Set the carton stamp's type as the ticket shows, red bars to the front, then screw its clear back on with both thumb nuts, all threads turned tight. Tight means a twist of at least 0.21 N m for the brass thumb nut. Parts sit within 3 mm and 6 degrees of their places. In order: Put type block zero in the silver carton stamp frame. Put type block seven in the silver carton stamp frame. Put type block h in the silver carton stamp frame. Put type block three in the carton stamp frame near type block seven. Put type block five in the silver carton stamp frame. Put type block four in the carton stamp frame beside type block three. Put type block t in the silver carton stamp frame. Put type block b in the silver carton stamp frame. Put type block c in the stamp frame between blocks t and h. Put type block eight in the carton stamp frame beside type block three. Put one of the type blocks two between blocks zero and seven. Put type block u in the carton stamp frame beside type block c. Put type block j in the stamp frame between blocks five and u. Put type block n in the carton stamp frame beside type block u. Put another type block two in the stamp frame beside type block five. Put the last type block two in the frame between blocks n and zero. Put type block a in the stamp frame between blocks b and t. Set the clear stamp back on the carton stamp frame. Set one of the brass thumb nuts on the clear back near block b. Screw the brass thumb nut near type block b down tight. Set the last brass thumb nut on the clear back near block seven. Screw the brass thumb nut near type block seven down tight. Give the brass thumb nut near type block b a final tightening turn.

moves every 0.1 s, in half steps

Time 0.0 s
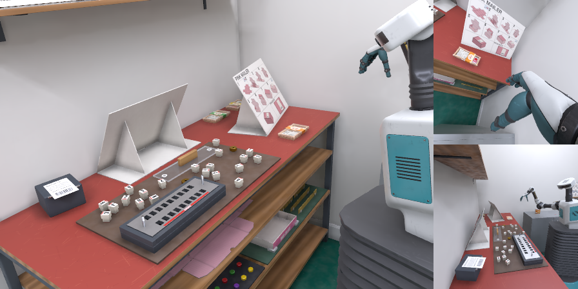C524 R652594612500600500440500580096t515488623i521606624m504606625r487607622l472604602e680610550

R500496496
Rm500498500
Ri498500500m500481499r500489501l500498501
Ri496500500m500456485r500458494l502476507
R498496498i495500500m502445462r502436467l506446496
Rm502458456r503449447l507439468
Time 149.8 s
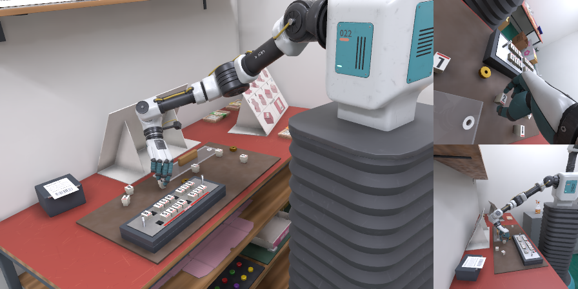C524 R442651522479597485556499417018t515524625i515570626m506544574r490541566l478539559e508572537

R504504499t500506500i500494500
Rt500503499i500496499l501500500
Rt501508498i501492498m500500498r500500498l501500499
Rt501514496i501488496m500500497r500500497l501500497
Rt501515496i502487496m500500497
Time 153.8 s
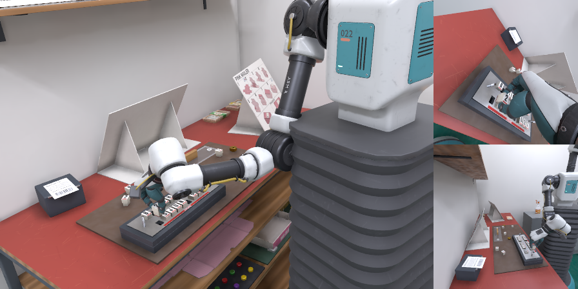C524 R450637456515597522419499559010t515530624i515565625m507545563r490543556l478542551e534604466

R502522500
R502506500t502515495
hold
hold
hold
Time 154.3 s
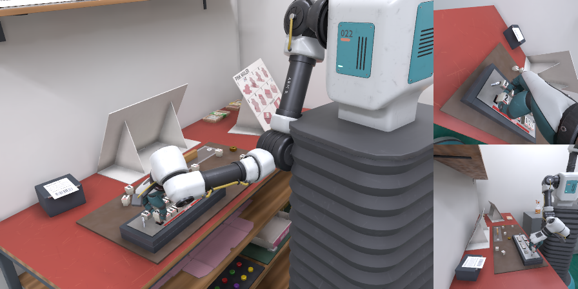C524 R450641457515597522419499559010t515530624i515565625m507545563r490543556l478542551e535604467

hold
hold
R502498500
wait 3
R502498498
R504502499502500502500
R504506497
R504508499502498502500
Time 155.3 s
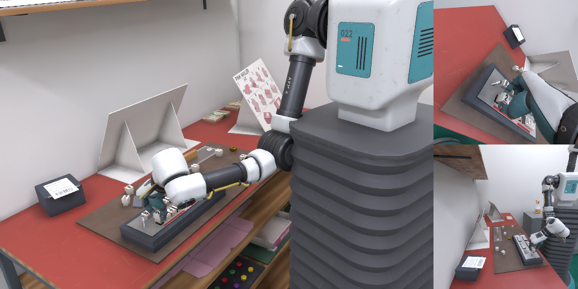C524 R450642457514596523419498559010t515530624i515565625m507545563r490543556l478542551e535604467

R502506498
R502508498
R502508498
R502508500
R502506500t501508498i501492498
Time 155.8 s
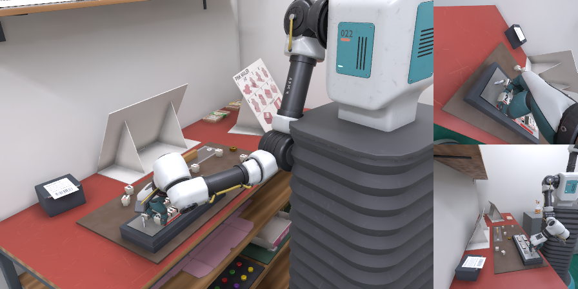C524 R450645457513596523419497558010t515530624i515565625m507545563r490543556l478542551e536604467

Rt500501500i500499500
R502496500t500498500i500502500
Rt500496500i500503500
Rt500496500i500503500
hold
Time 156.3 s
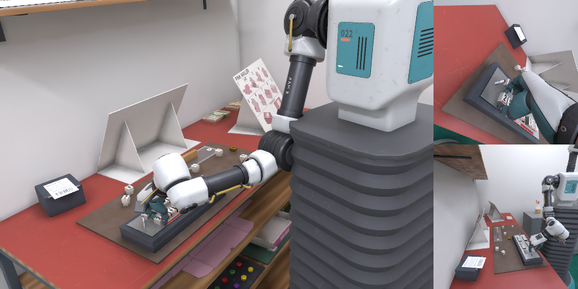C524 R450645457513596523419497558015t515527624i515569625m507545563r490543556l478542551e536604467

Ri500501500
hold
R502492498
R502474498t500498500m500499505r500500503l501498503
R497462506498506502500t500495500i500503500m500498507r500499504l500499503
R480468528491522507500m500498508r500498507l500499504
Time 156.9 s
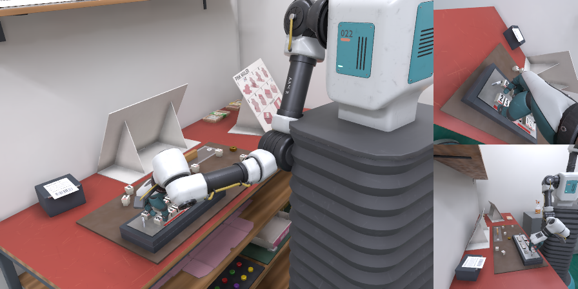C524 R450641457513597522419497559018t515524624i515570625m507544567r490542558l478541553e535604467

R459484553486540512500m499500506r500499504l500499502
R440494579479558520500r500500504l501498504
R427500598476572527500m500500502r500500502
R423500603480578532500m500500502r500500502l501499504
R425502601486578534500r500500502l500500502
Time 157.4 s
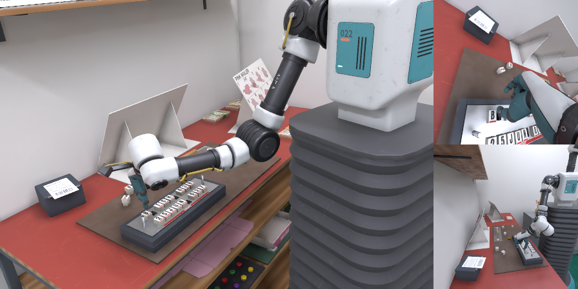C524 R434640477500600502460499592022t515521624i515573625m506543573r490541564l479539558e519601481

R428504594490576535500r500500502
R437506581494566533500
R454506563499552526500r500499501
R471506541500534518500
R488502519501516510500
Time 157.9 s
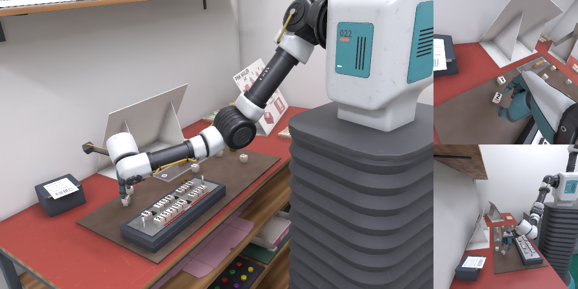C524 R418643496476597503512500599022t515521624i515573625m506543574r490540566l478539559e506593485

R497498506
hold
R502496500500500500500
hold
hold
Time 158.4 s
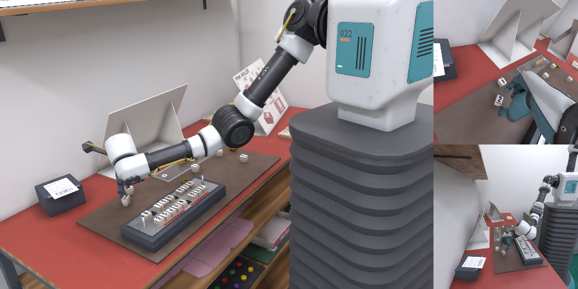C524 R417643497474597504514500599022t515521624i515573625m506543574r490540566l478539559e505592485

R498510504500498500500
R495526509500496500500
R497534508500496500500
R501532504500496502500t500505500i500494500
R502522498t500502500i500498500
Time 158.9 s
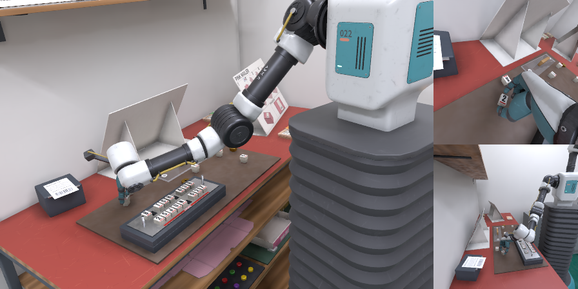C524 R416650498474597503512500599019t515523624i515570626m506543574r490540566l478539559e505591484

R504514499t501506499i501493499m500500499r500500498l501500499
Rt500503500i500495500m500501500r500501500l501500500
Rm500501500r500501500
Rt500502501i500497501m500500501r500500501l500500501
Rt500503501i500497500
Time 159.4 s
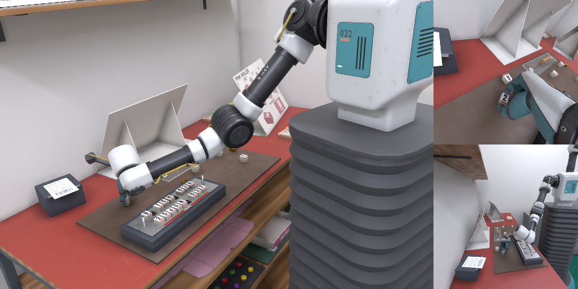C524 R416652498474596503511500599013t515527624i516565626m506544574r490540566l479539559e505591484

Rt500504500i500499499
Rt500503499i500494498m500500499r500500499
Rt500508497i501489497m500500497r500500497l500500498
Rt501513496i502484496
R502496500t501514496i502486496m500500497r500500497l501500497
